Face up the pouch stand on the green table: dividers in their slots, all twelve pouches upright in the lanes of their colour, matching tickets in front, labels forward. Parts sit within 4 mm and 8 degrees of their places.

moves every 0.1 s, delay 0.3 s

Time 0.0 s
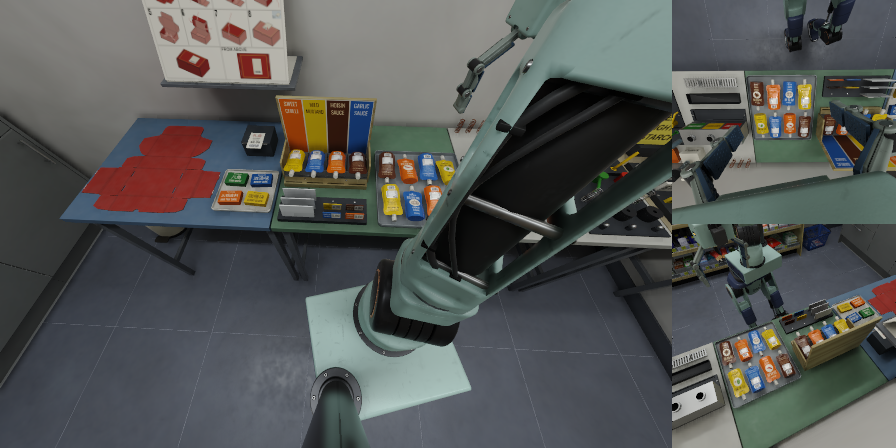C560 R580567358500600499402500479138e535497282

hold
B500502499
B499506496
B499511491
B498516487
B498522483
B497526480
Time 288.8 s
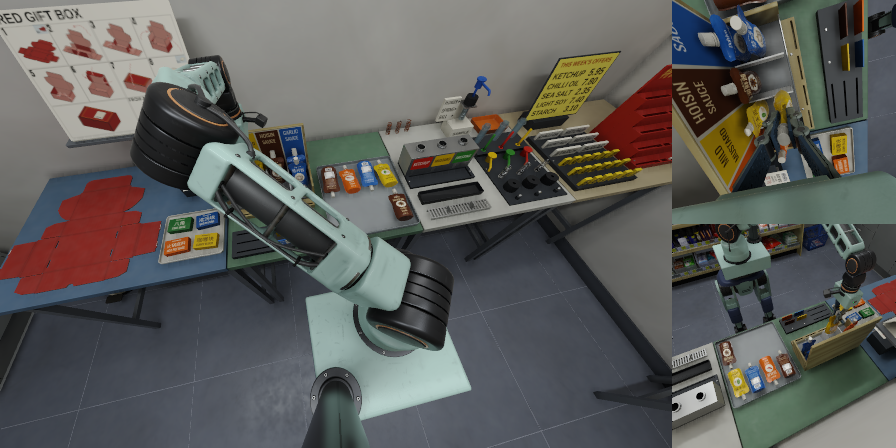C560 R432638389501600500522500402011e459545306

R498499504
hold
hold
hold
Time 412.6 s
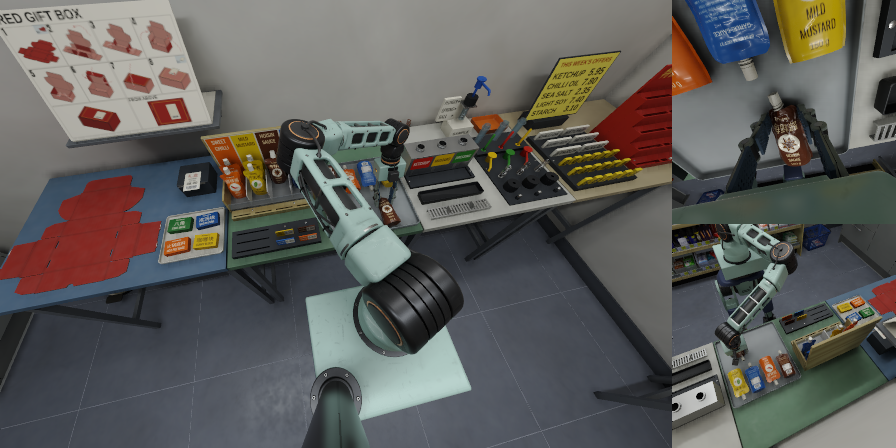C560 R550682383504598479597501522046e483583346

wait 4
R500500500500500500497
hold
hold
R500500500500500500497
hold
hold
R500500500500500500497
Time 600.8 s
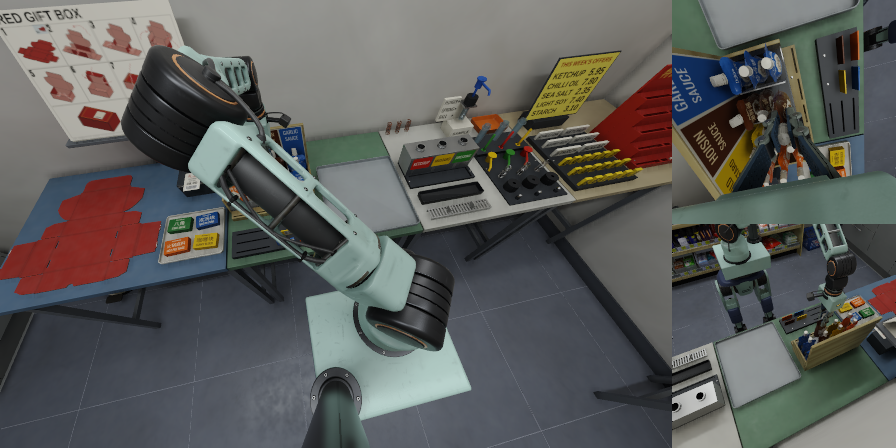C560 R449638388501600500522500402010e463537306

hold
hold
hold
hold
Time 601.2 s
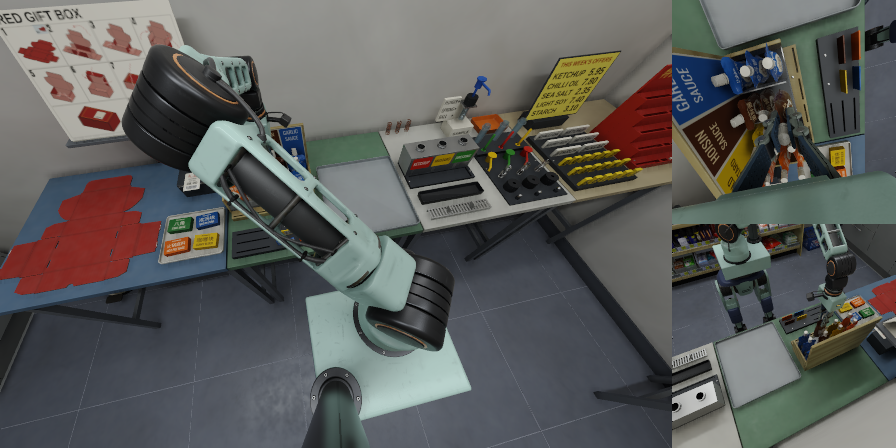C560 R449638388500600501522501402010e464537306

hold
hold
hold
hold
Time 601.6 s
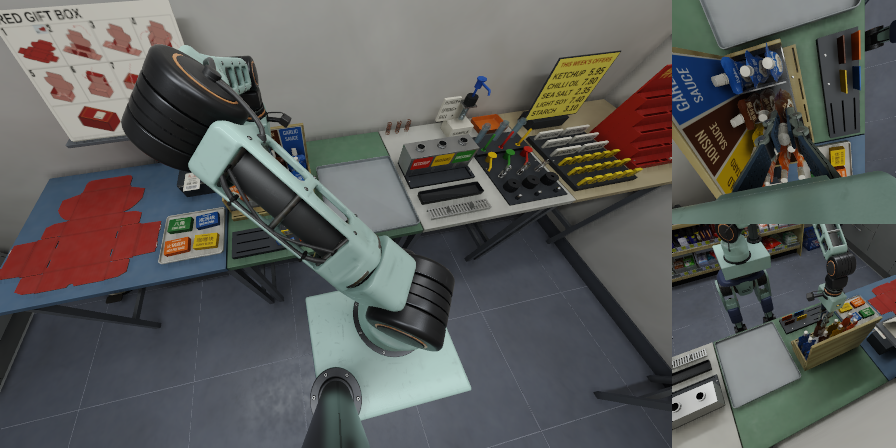C560 R449638388500600501522501402010e464537306

R500508500e501501503
R500517500
R500527500
R500533501
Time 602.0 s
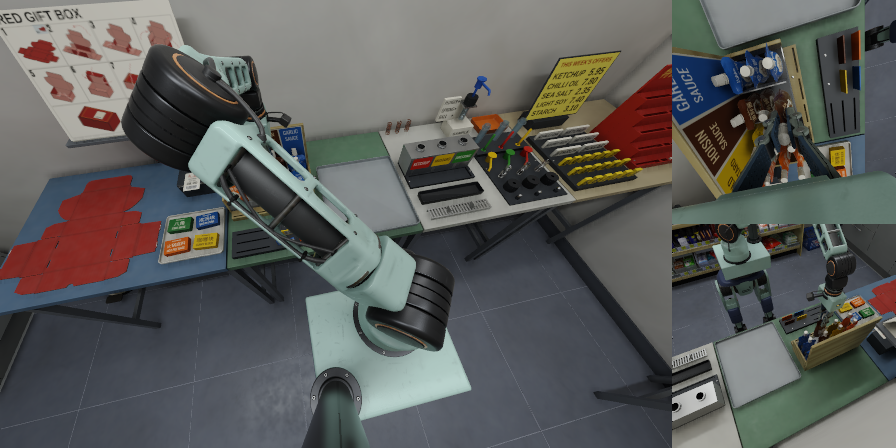C560 R449638388500600501522501402010e464537306

R500531500
R501525500
R500514500
R500508499500500500513
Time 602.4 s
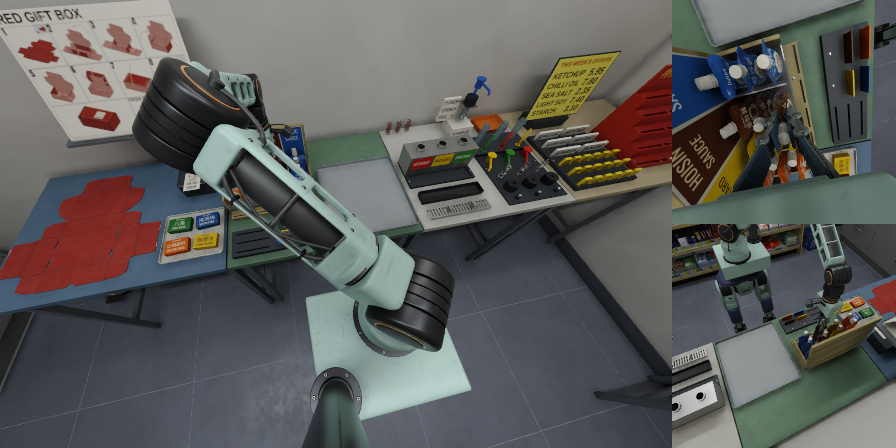C560 R449649388500600501522500402010e462541309

R500503500
hold
R500500500
hold
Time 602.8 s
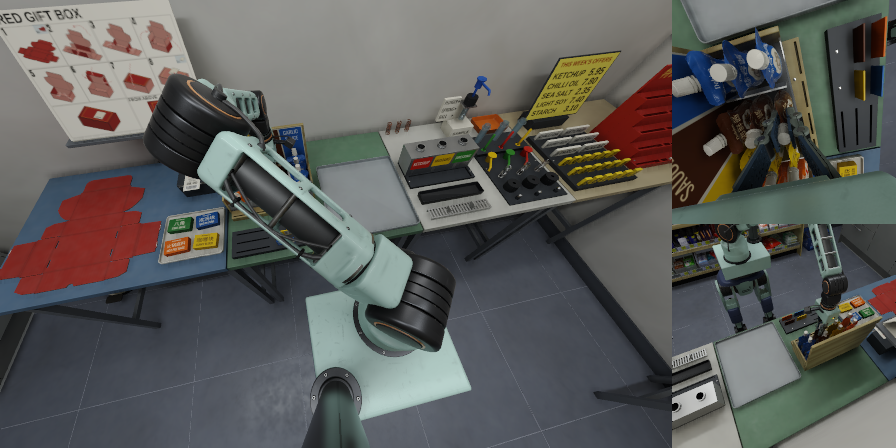C560 R449656388500600500522500402014e461545311

hold
hold
hold
hold
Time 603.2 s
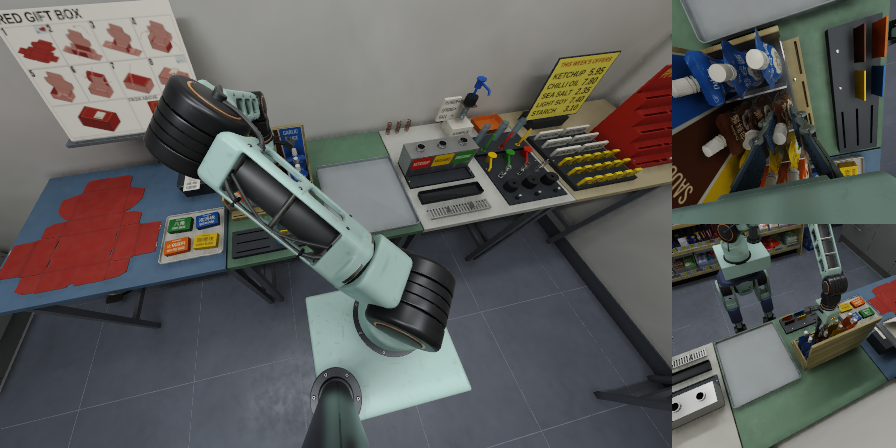C560 R449657388500600501522501402023e461545311

hold
R502500500
R504500501
R506499502
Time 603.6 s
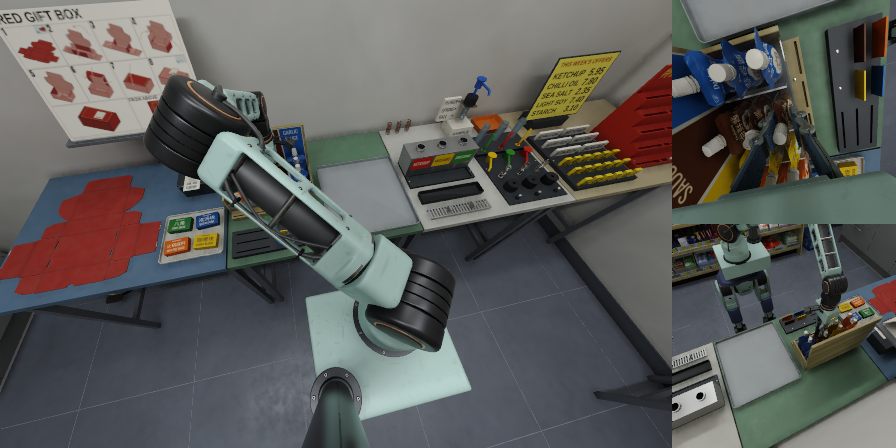C560 R449657388500600501522501402023e461545311

R507499502
R507500502
R507500501
R508500501
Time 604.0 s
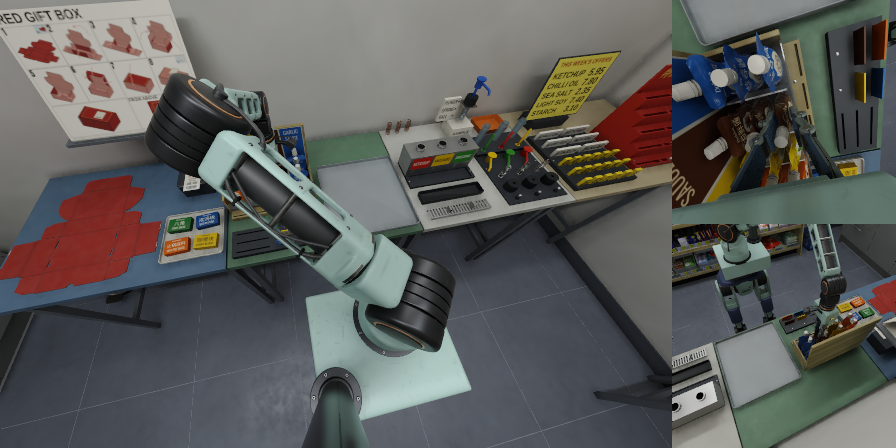C560 R451657388500600501522500402023e461545311

R509499502
R508498502
R506495501
R503483500
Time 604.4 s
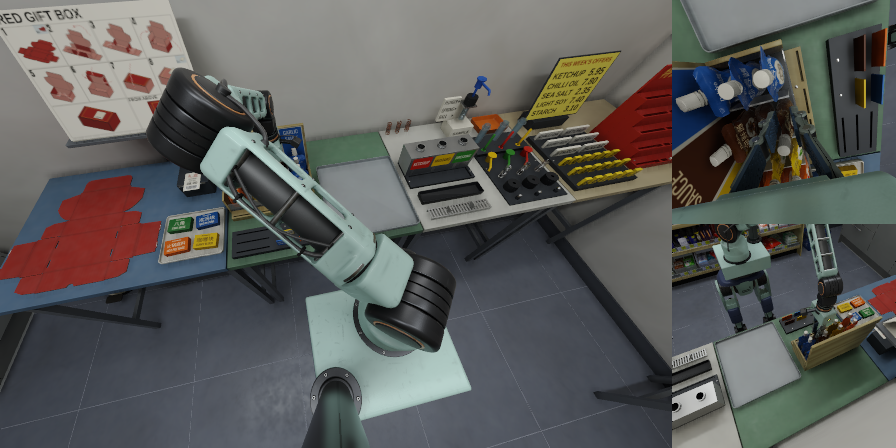C560 R454656389500600501522501402023e462544312

R501469500
R500462500
R501461500500500500518
R505468501
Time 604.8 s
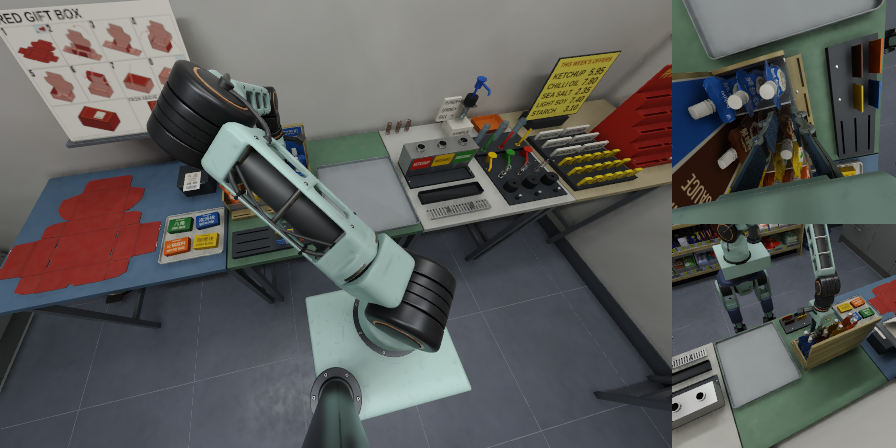C560 R457653390500600501522501402023e463542311

R507475502500500500531
R508485502
R506492501
R504496501
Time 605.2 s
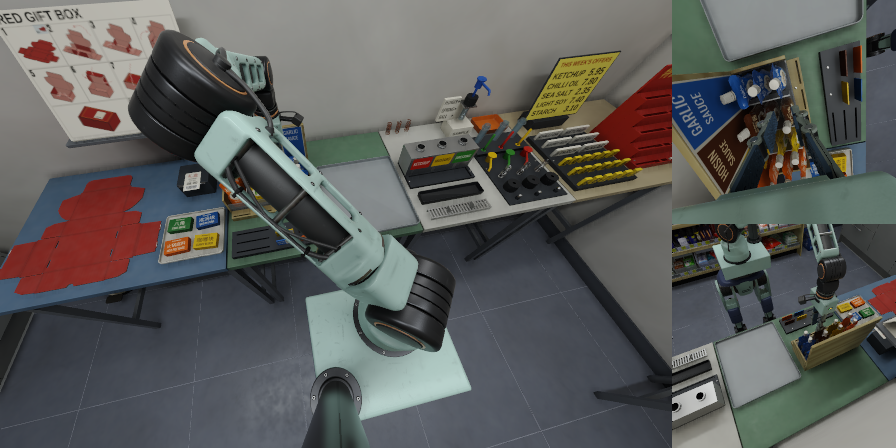C560 R457637390500600501522501402032e466534308

R502498501
R501499500
hold
hold
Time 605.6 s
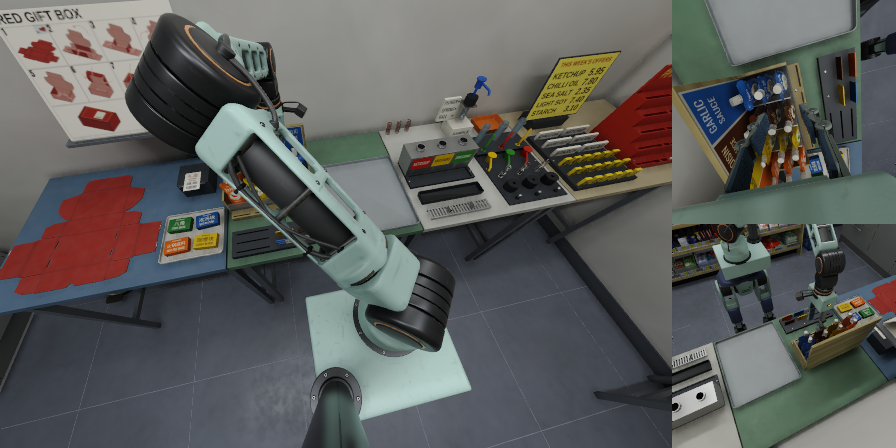C560 R460632390500600501522501402055e468532307

hold
R502504491500500500497
R506509479
R511514463500500500496
R515519452500500500490e506479472
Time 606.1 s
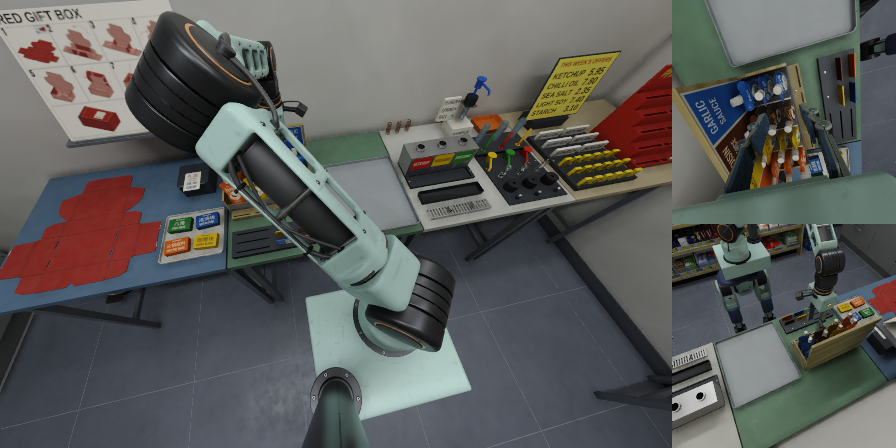C560 R460632390500600501522501402055e468532307

R516524447
R517528447499500499490
R517533450
R518537453498500499489
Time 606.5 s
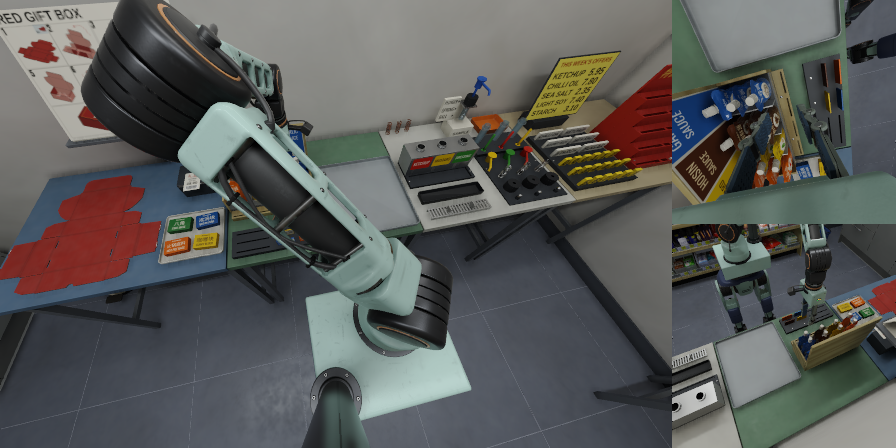C560 R465638375500600501522501402043e470525298

R518538455
R517536459499500500494
R513528468
R508516481
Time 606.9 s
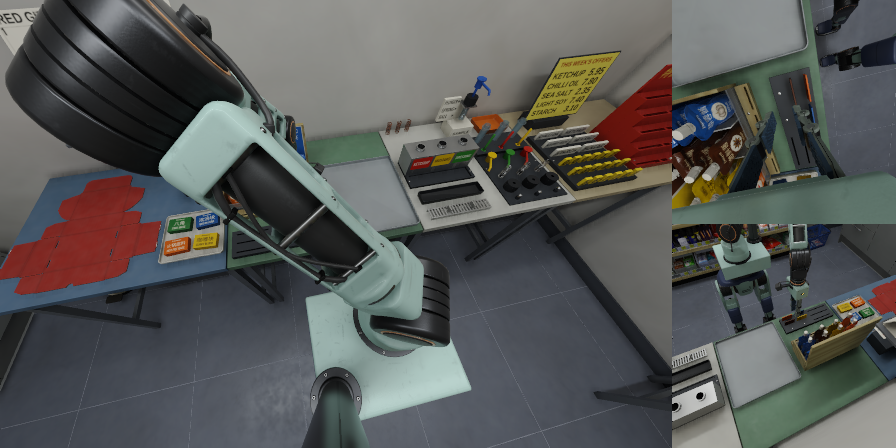C560 R473652353500600500522500402027e471520290

R504508490
R501503495
R500501499
hold
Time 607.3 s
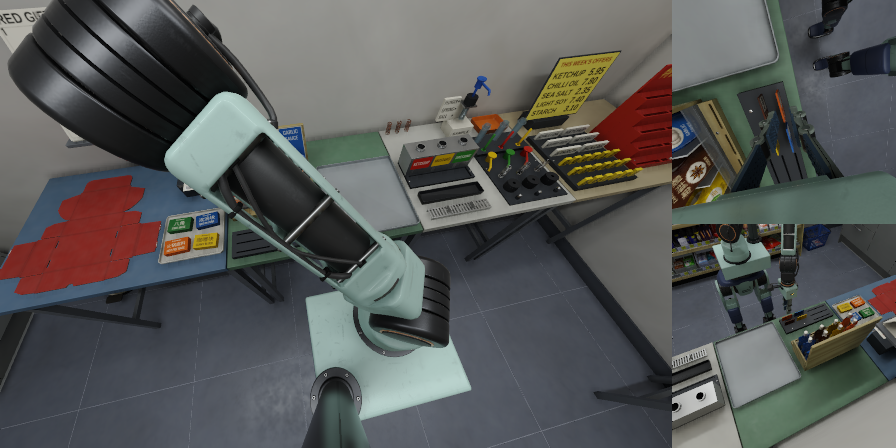C560 R478664339500600500522500402021e472520291

hold
R500503503
R499508505
R498513508
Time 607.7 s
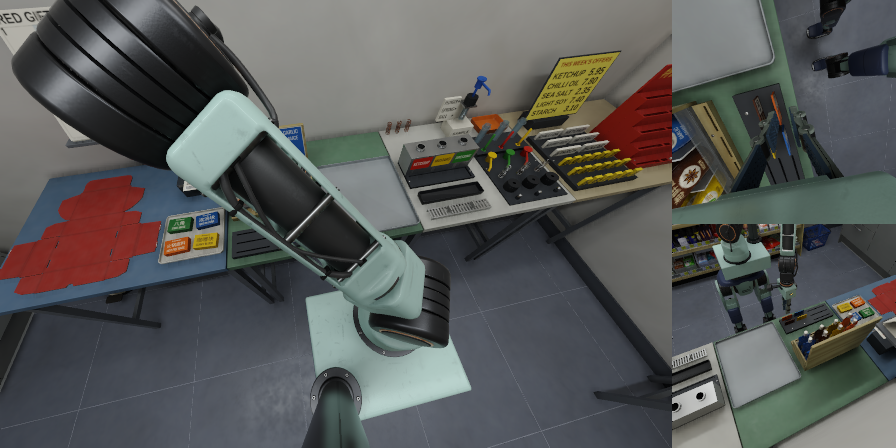C560 R479665337500600499522499402021e472521292

R498517508
R499517507
R499515503
R500509501
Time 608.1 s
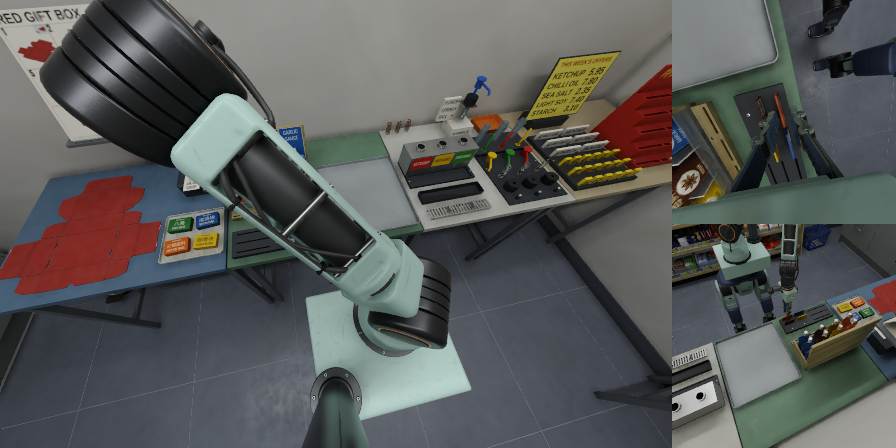C560 R478669340500600499522499402021e470523295

R500504501500501500478
hold
hold
hold
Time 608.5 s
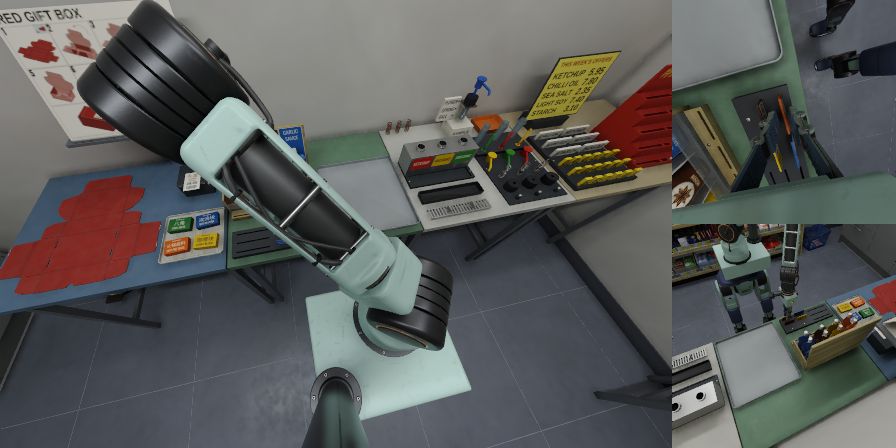C560 R478675342500600499522499402021e468528300

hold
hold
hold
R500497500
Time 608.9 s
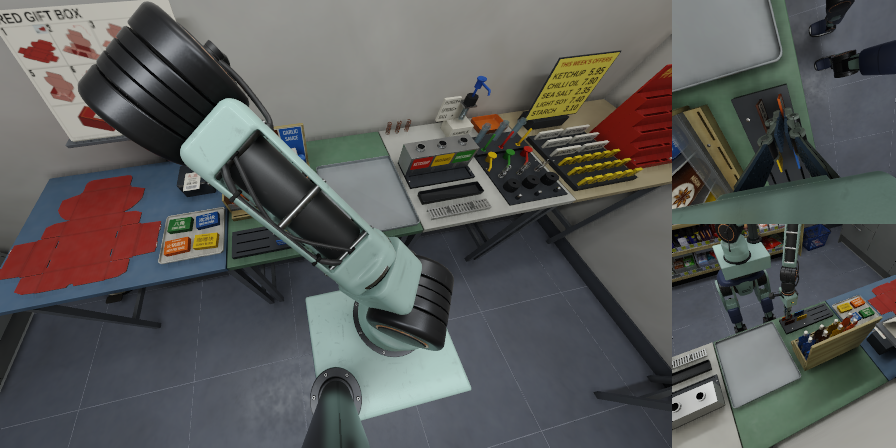C560 R478675341500600499521499402003e468528300

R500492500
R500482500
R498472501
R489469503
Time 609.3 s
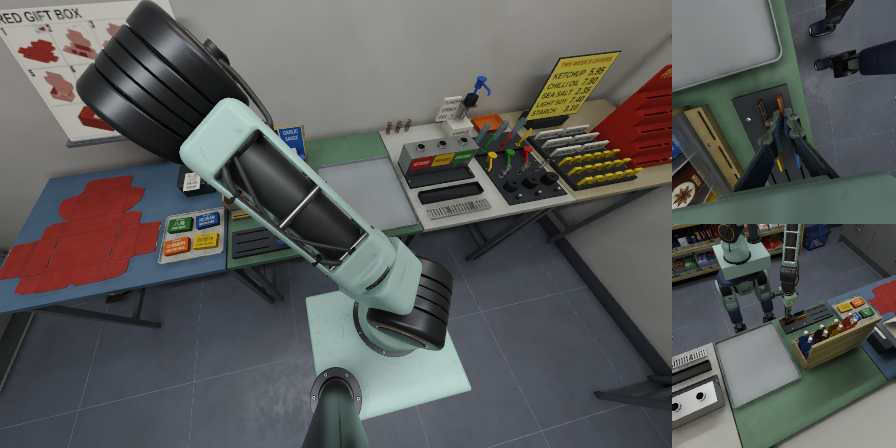C560 R478674341500600499521499402002e468528300

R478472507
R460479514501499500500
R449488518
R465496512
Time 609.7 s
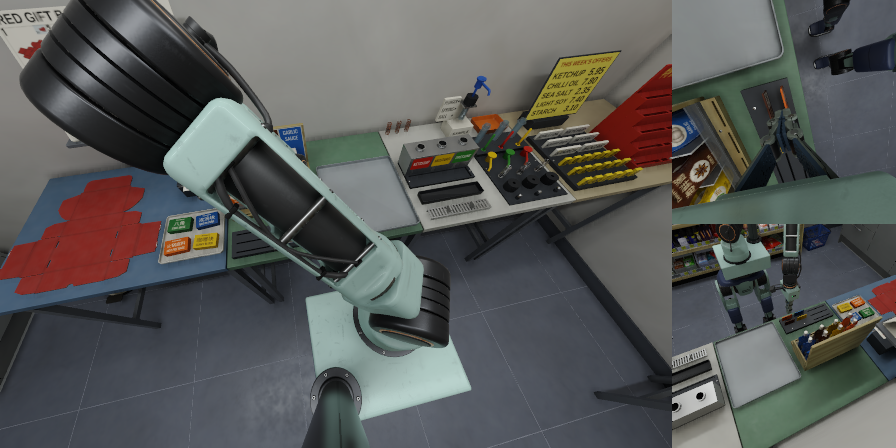C560 R475662343500600499521499402000e470522292

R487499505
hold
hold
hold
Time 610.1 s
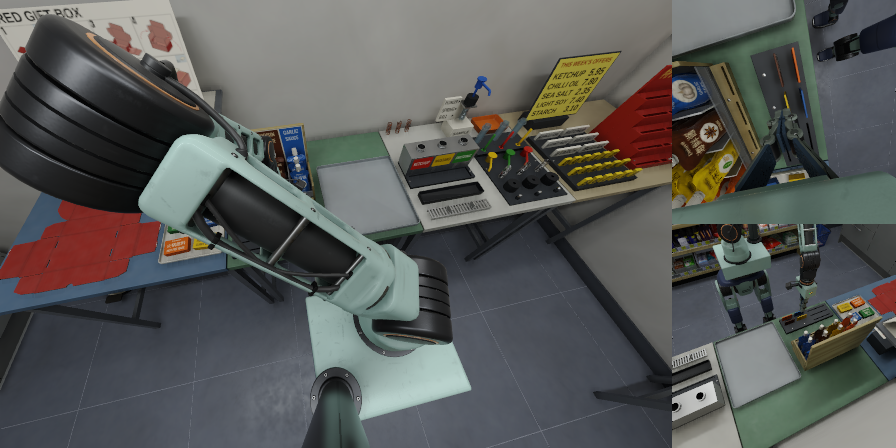C560 R459658348501600500522500402000e465526286

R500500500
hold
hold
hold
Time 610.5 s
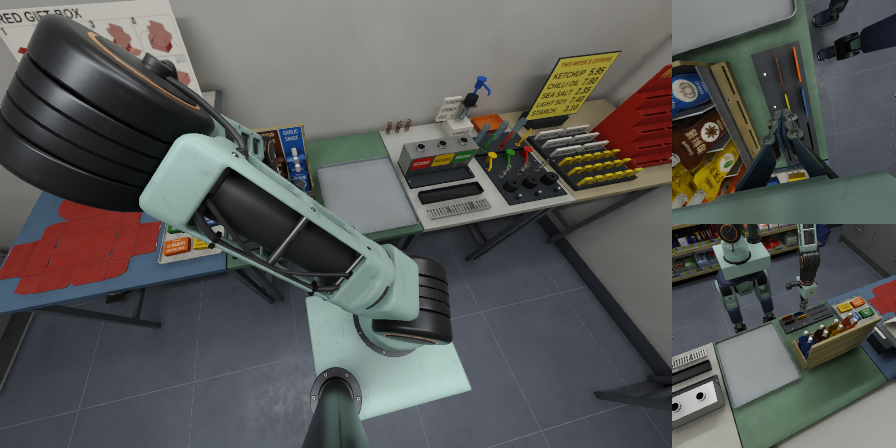C560 R459658348500600500522500402000e465526286

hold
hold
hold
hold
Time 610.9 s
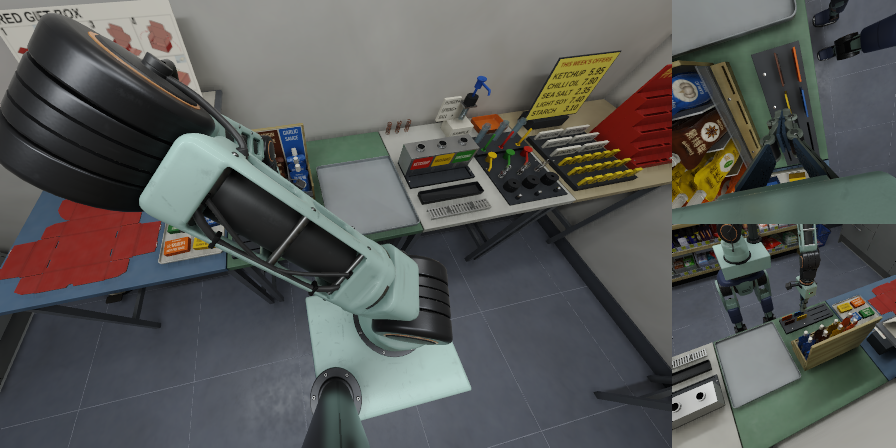C560 R459658349500600500522500402000e465526286

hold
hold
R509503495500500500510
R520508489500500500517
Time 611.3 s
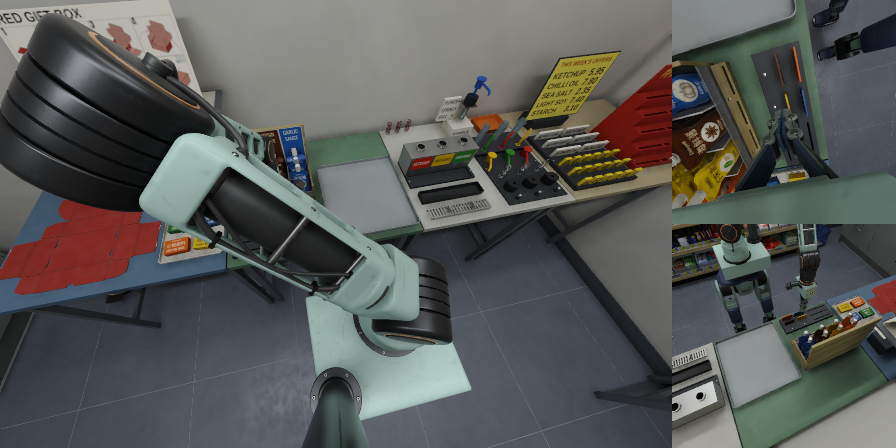C560 R459658348500600500522500402000e465526286

R533513482499500500500
R541515478499500500513
R535513481
R523508487
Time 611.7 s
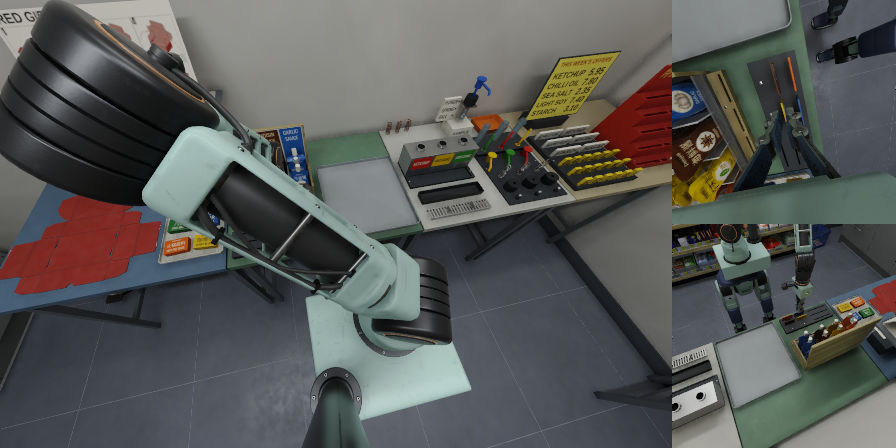C560 R465660345500600500522500402015e466524286

R512504494499500499500
R505502497
R502501499
hold
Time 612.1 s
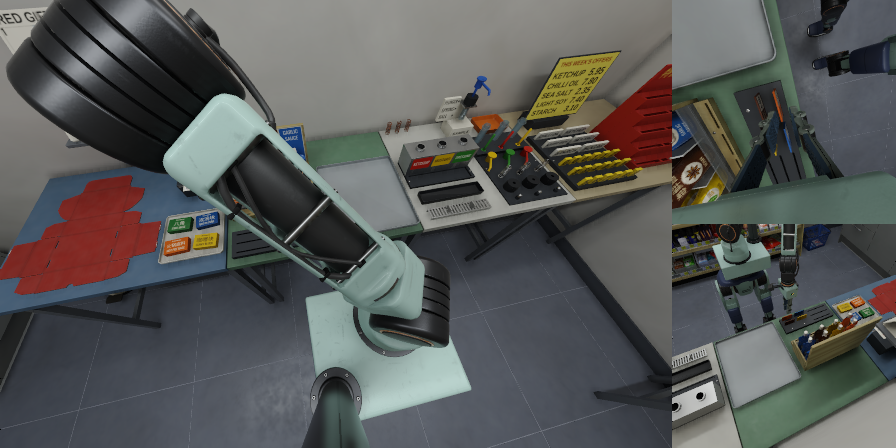C560 R478665338500600499522499402022e471521291

hold
hold
R499503502
R499508505
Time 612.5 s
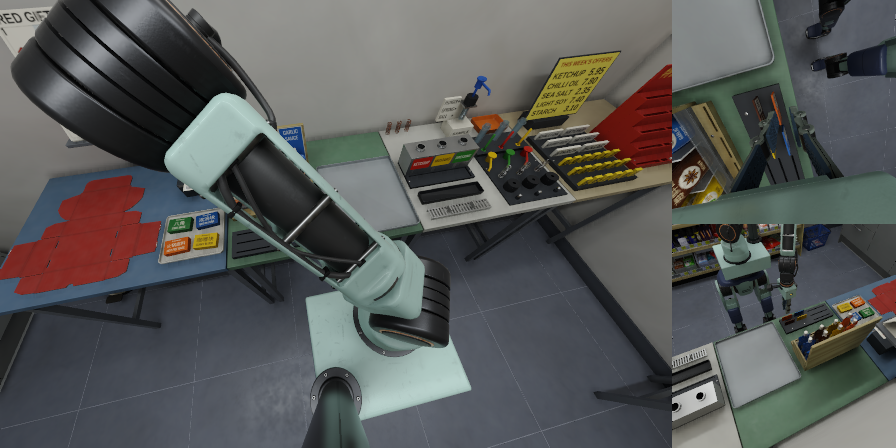C560 R479665337500600499522499402022e471521291

R499513508
R499517509
R499517507
R500514504
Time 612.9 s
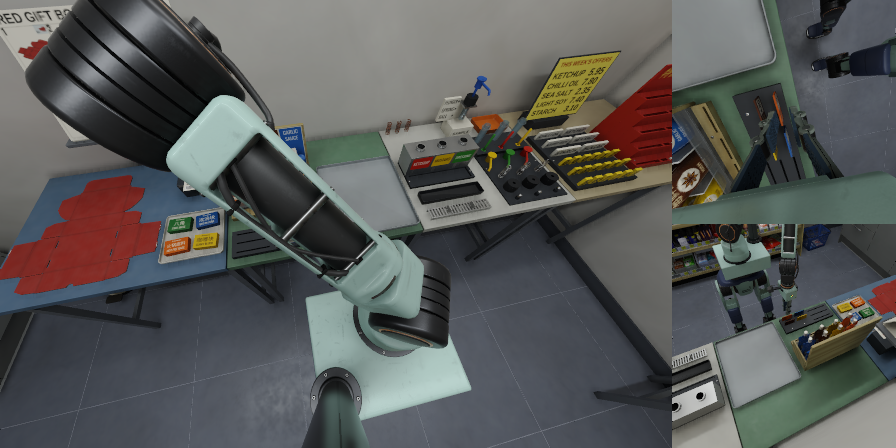C560 R479667339501600499522499402022e470522293

R500509502
R500504500500501500478
R500501500
hold
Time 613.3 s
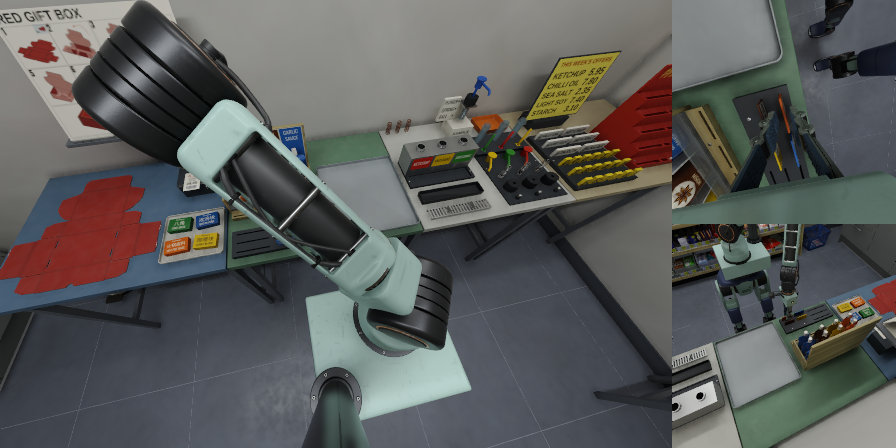C560 R478674342501600499522498402022e467528299

hold
hold
hold
hold
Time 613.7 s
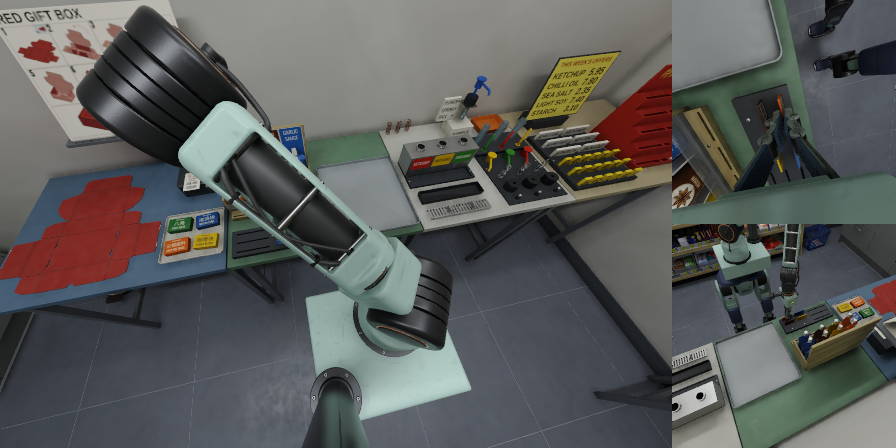C560 R478675342501600498521498402003e467529300

R500497500
R500492500
R500482500
R498473500
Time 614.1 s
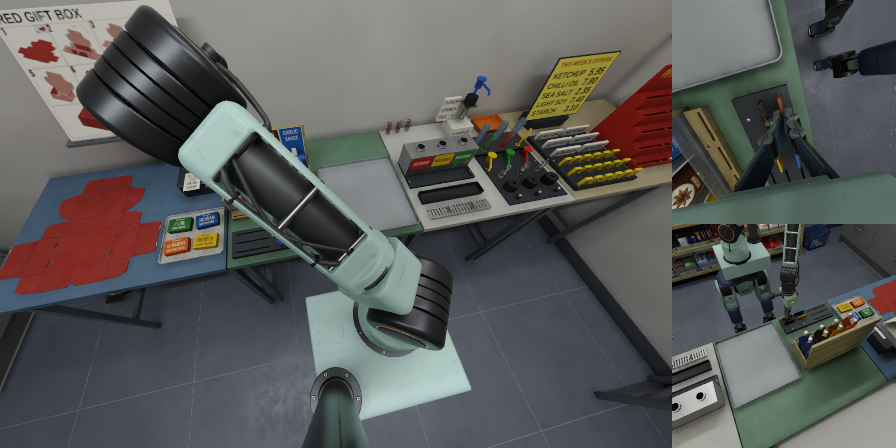C560 R478675342501600498521498402002e467529300

R489469503
R477471508501500500500
R460479515
R447488519501499500500
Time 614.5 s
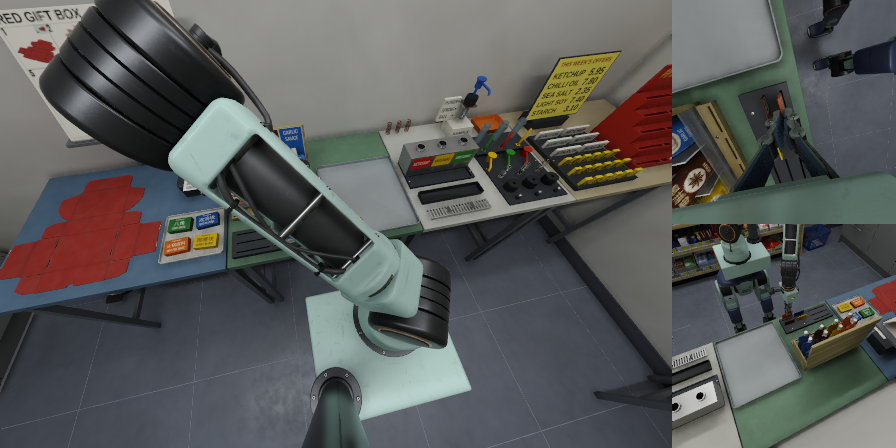C560 R477666342500600499521499402002e469524294

R441494521
R439495522502500501500
R440498522
R438499522502500502500
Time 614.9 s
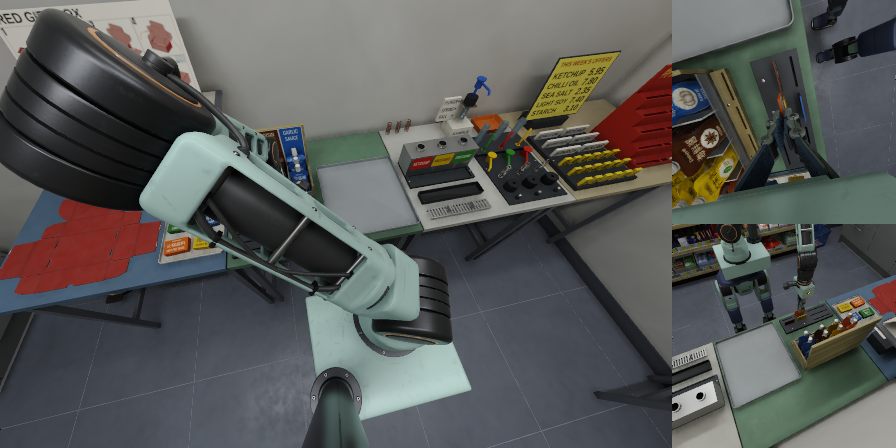C560 R458657349501600500521499402002e465525286

R439501522
R442502521502500502500
R451508519
R465515516
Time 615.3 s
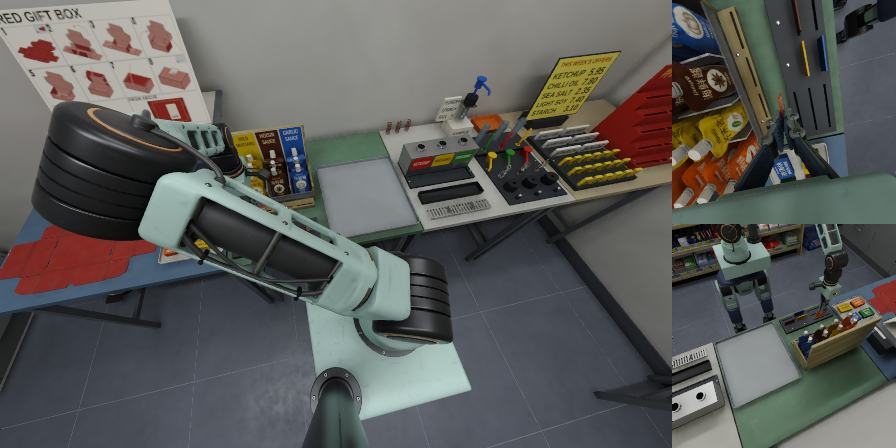C560 R432656359501600502521502402002e455538286

R481523511
R493527506
R499521502501500501500
R501511501
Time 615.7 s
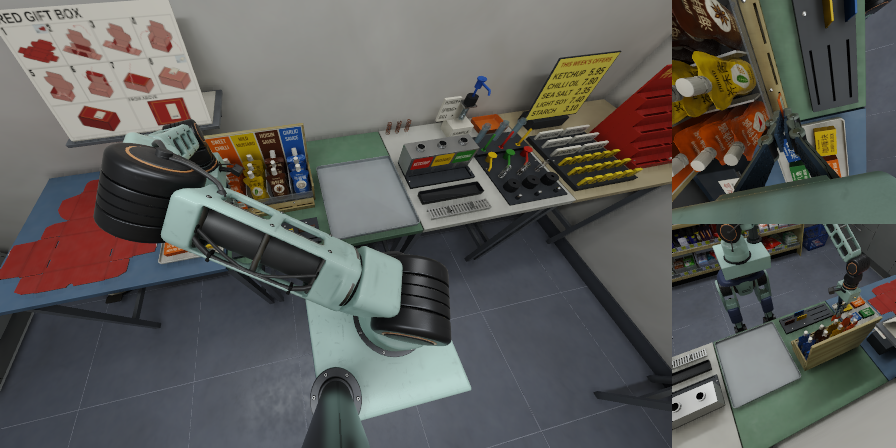C560 R413661366501600503521503402002e449552292

R501504500
R501502500
R500501500
hold
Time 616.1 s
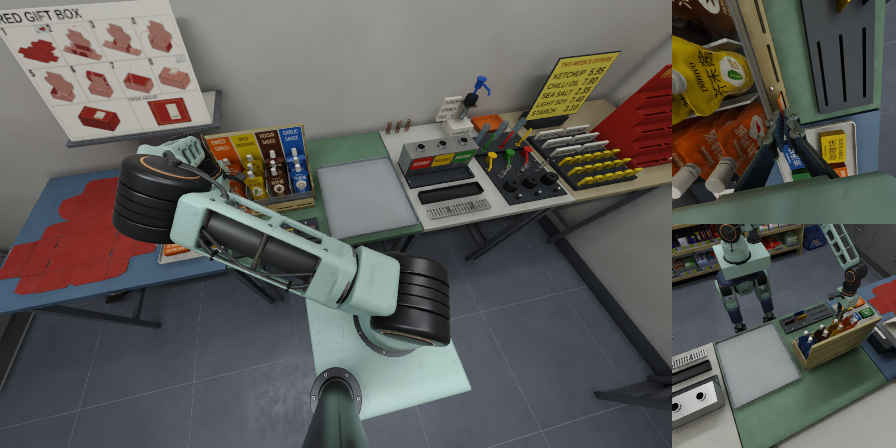C560 R412669367500600504521504402002e448558294

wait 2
R500501500
R500503499
R500505499
R500505500
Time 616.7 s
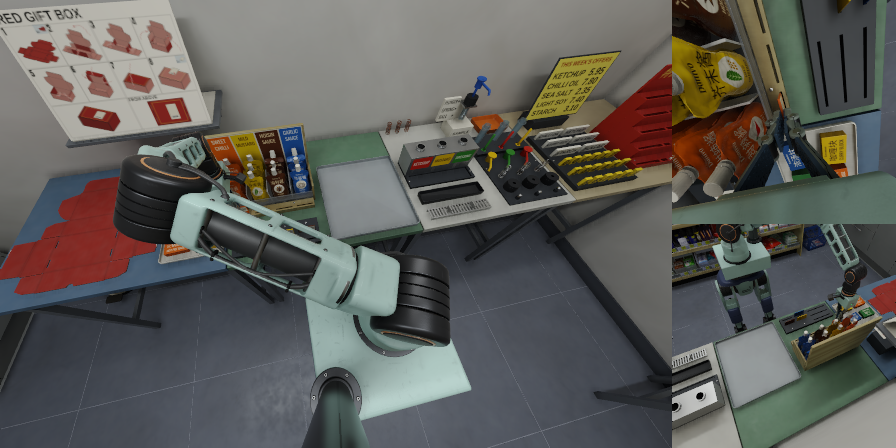C560 R412669367500600504521504402002e448558294

R500505500
R500505500
R500505500
R500505500
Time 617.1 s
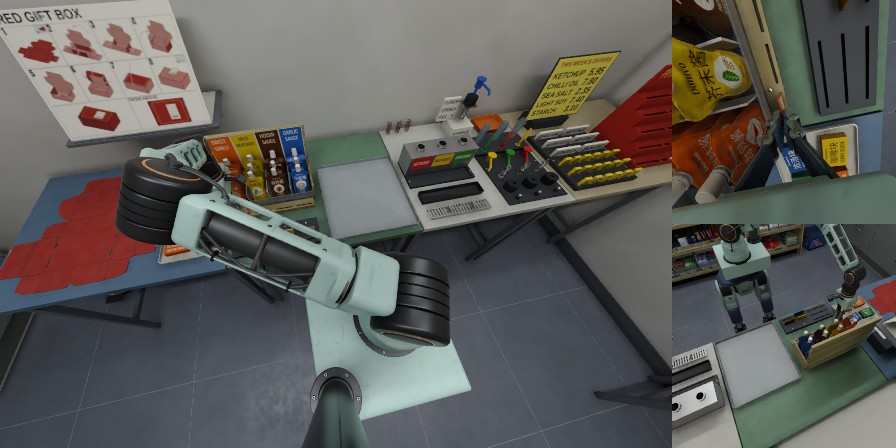C560 R412671367500600504521504402002e447559295

R499505500
R499505500
R500504500
hold
